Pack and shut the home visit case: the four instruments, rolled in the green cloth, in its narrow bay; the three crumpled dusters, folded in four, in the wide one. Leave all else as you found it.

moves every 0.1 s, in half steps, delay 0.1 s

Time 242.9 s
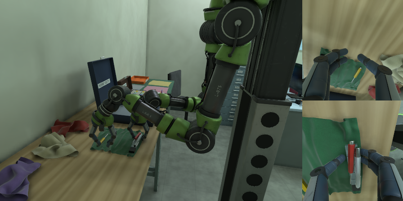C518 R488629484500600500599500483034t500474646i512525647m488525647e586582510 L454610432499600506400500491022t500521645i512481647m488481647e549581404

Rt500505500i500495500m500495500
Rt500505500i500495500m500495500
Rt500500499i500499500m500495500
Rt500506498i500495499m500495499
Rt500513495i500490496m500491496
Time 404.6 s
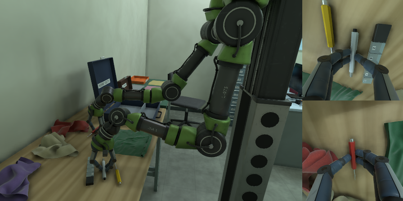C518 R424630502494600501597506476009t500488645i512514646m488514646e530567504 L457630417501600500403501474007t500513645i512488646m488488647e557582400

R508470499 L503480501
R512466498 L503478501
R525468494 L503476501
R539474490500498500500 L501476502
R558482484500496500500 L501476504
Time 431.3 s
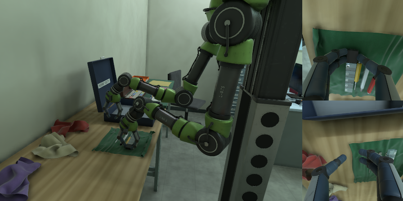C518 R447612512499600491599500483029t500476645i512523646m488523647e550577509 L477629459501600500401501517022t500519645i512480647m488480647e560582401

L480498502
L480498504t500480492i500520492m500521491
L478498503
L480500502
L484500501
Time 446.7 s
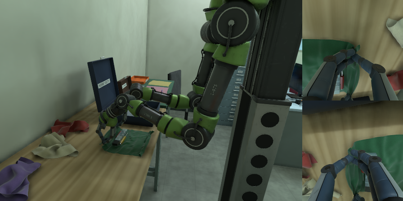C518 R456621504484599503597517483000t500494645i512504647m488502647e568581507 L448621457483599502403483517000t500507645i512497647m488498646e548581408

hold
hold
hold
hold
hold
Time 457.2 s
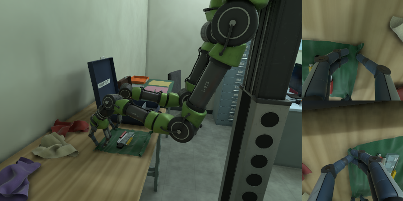C518 R451627506501600500599499483000t500494645i512503647m488502647e554578507 L443627457500600500401500517019t500519645i512482646m488482646e536577413

L502484499
L503476497
L507470496
L513470494
L525476492500502500500
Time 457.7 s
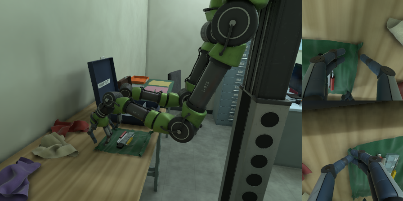C518 R451627506501600500599499483000t500494645i512503647m488502647e554578507 L443623457500600500401500517036t500527645i512474646m488474646e536577413

L539482490500504500500
L553490487500506500500
L563496486500506500500
L569502486500506500500
L569504486500506500500
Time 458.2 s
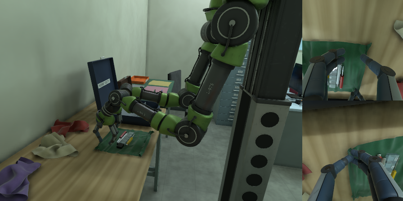C518 R451627506501600500599499483000t500494645i512503647m488502647e554578507 L452620455500600500402500520036t500527645i512474646m488474646e542579410

L565504486500506500500
L557502488
L545502490500504500500
L532502494
L520502496
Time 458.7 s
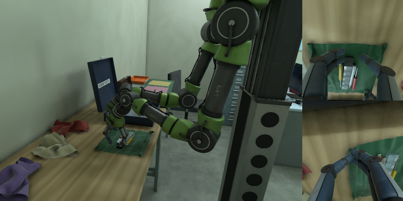C518 R451627506501600500599499483000t500494645i512503647m488502647e554578507 L463621452500600500403500523036t500527645i512474646m488474646e553581405

hold
hold
L502498499
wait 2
L502504506500502500500
L504512513500504500500
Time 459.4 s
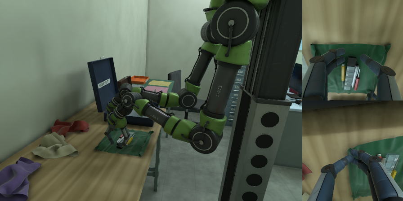C518 R451627506501600500599499483000t500494645i512503647m488502647e554578507 L465621452500600500403500523036t500527645i512474646m488474646e554582404

L506520525500508500500
L505526530500508500500
L505530528500508500500
L505530522
L505524515
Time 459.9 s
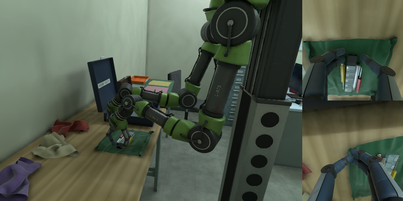C518 R451627506501600500599499483000t500494645i512503647m488502647e554578507 L465626457500600499404500528036t500527645i512474646m488474646e554581405

L506516513
L507508515
L508504518
L507500517
L506500513
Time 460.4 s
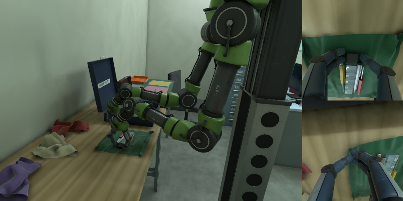C518 R451627506501600500599499483000t500494645i512503647m488502647e554578507 L466629460500600500404500529036t500527645i512474646m488474646e553581405

hold
L504500505
hold
L503498501
hold
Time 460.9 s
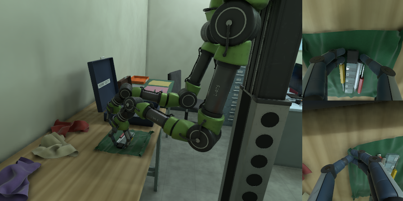C518 R451627506501600500599499483000t500494645i512503647m488502647e554578507 L467629462500600500404500529036t500527645i512474646m488474646e553581406

hold
Lt500495500i500505500m500505500
hold
Lt500495500
Lt500495500i500505500m500505500
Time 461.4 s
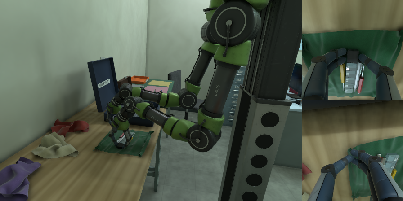C518 R451627506501600500599499483000t500494645i512503647m488502647e554578507 L467629462500600500404500529028t500523645i512477646m488477646e553581406

Lt500495500i500505500m500505500
Lt500501500m500501500
Lt500492497i500506498m500506498
Lt500483493i500512496m500512496
Lt500475489i500516493m500517493
Lt500477490
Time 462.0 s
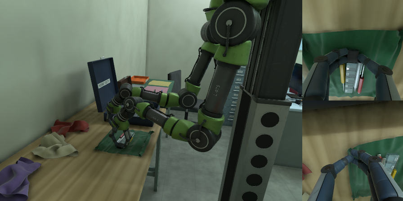C518 R451627506501600500599499483000t500494645i512503647m488502647e554578507 L467629462500600500404500529023t500521645i512480647m488480646e553581406

Li500518493m500518493
hold
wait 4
L502496499
L502492499
L502484499
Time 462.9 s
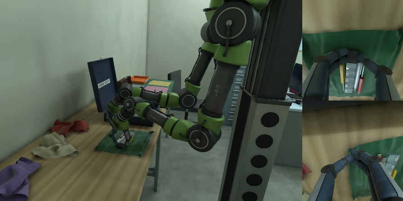C518 R451627506501600500599499483000t500494645i512503647m488502647e554578507 L467629462500600500404500529022t500519644i512480646m488480646e553581406

L504478499
L508474498
L517474495500498500500
L533478492500496500500
L545484490500494500500
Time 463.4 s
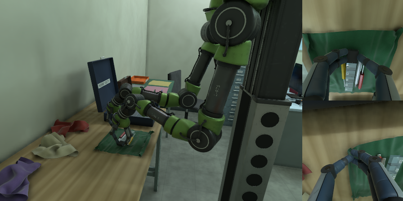C518 R451627506501600500599499483000t500494645i512503647m488502647e554578507 L468625461500600499404500528022t500519644i512480646m488480646e554581406

L555492489500494500500
L557500488500494500500
L549508489
L537514490500496500500
L522520495
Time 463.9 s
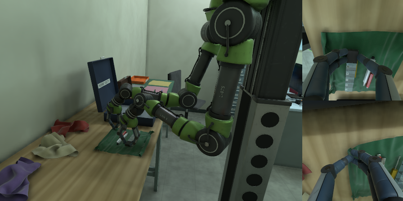C518 R451627506501600500599499483000t500494645i512503647m488502647e554578507 L478624459499600499403500525022t500519644i512480646m488480646e560582401

L510522499
L500518500
L492514501
L485506500
L480502502502502499500
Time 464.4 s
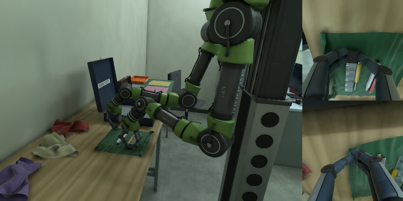C518 R451627506501600500599499483000t500494645i512503647m488502647e554578507 L479628459500600499403500524022t500519644i512480646m488480646e562582399

L478500503
L477500505500502500500
L477498505
L478498505
L480498502
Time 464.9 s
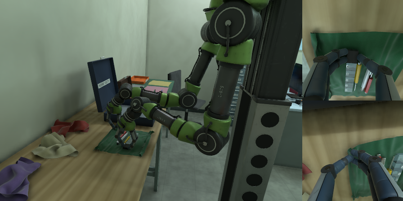C518 R451627506501600500599499483000t500494645i512503647m488502647e554578507 L474629460500600500403500525022t500519644i512480646m488480646e559582402

L482498504500502500500
L486498502
L492500501
hold
hold
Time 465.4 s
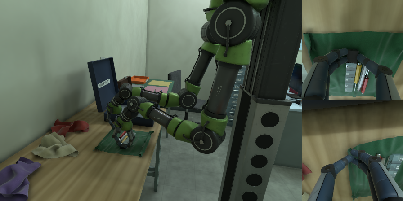C518 R451627506501600500599499483000t500494645i512503647m488502647e554578507 L471629460500600499403500526022t500519644i512480646m488480646e556582404

L500498500
hold
hold
hold
hold
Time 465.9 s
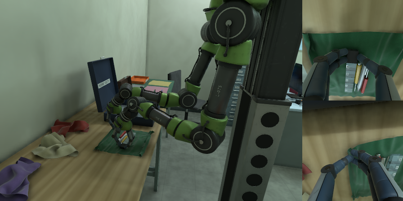C518 R451627506501600500599499483000t500494645i512503647m488502647e554578507 L470629460500600499403500526022t500519644i512480646m488480646e556582404

L504492499
L504484501
L504474501
L503470501
L491472505
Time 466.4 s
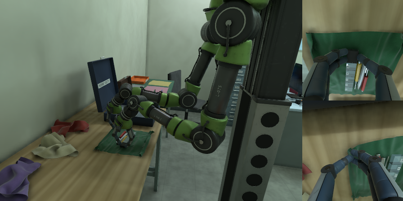C518 R451627506501600500599499483000t500494645i512503647m488502647e554578507 L471626460500600499403500525022t500519644i512480646m488480646e556582404

L479480507
L469490510
L463496510
L465498509
L469500508
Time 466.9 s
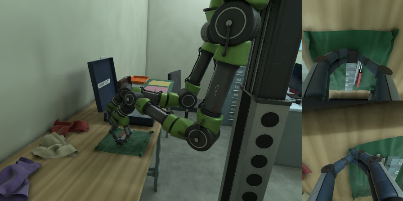C518 R451627506501600500599499483000t500494645i512503647m488502647e554578507 L466623462500600499403500525022t500519644i512480646m488480646e552581407

L479502507t500479492m500519493
L489506504
L498508501
L502510499
L502508499
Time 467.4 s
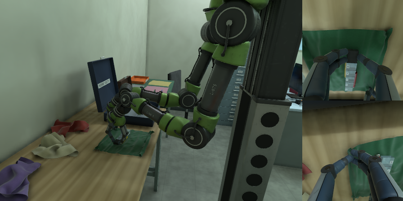C518 R451627506501600500599499483000t500494645i512503647m488502647e554578507 L462625463500600499403500526022t500520645i512481646m488481646e549581409

L502506499
hold
hold
L502500499
hold
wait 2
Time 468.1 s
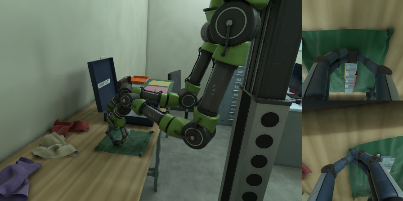C518 R451627506501600500599499483000t500494645i512503647m488502647e554578507 L462626463500600499403500526022t500520645i512481646m488481646e549581409

Lt500484494i500514495m500514495
Lt500494499i500505499m500505499
Lt500501500i500499500m500499500
Lt500502500i500498500m500498500
Lt500503499i500496500m500496500
hold
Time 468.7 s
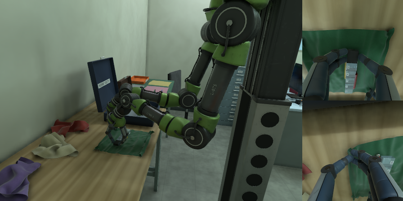C518 R451627506501600500599499483000t500494645i512503647m488502647e554578507 L462626463500600499403500526025t500522645i512479646m488479646e549581409

Lt500502500
Lt500502500i500498500m500498500
hold
hold
Lt500501500
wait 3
L502496499t500499500i500501500m500501500
L501492497t500492498i500507498m500507498
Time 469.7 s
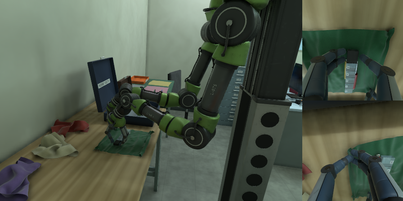C518 R451627506501600500599499483000t500494645i512503647m488502647e554578507 L462626463500600499403500526033t500526645i512475646m488475646e549581409

L501486497t500499500i500502500m500502500
L501480496t500491497i500508498m500508498
L498474494t500503501i500498501m500498501
L496470493t500497500i500502500m500502500
L485474492500498500500t500504502i500497501m500497501
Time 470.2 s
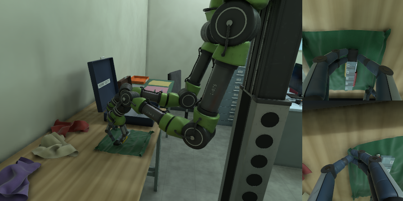C518 R451627506501600500599499483000t500494645i512503647m488502647e554578507 L462623462500600499403500526023t500520644i512480646m488480646e549581409

L474480489500496500500
L458490488500494500500
L445498486500494500500
L436502485500492500500
L432506484500492500500
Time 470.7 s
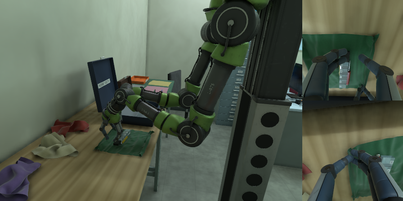C518 R451627506501600500599499483000t500494645i512503647m488502647e554578507 L454620460500600500403500523027t500523645i512478646m488478646e544580411

L436506485501492502500
L443506487501492502500
L457504489
L470502493
L484500495
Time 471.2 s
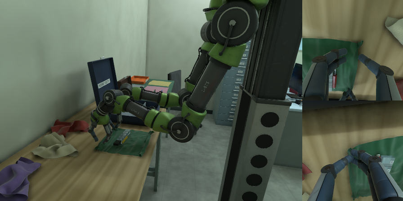C518 R451627506501600500599499483000t500494645i512503647m488502647e554578507 L442621458500600500402500517027t500523645i512478646m488478646e535577414

hold
hold
L502498499
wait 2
L502504499t500498500i500501500m500501500
L502510499t500491497i500506498m500506498
L504518499t500497500i500502500m500502500
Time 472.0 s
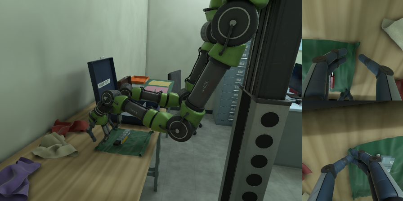C518 R451627506501600500599499483000t500494645i512503647m488502647e554578507 L441622457500600500402500517026t500522645i512479646m488479646e534577414

L503524497t500490497i500508498m500508498
L503528497t500500501i500500501m500500501
L503528497t500493498i500506499m500505499
L501524497t500506502i500496501m500497501
L501520497i500497501m500497501
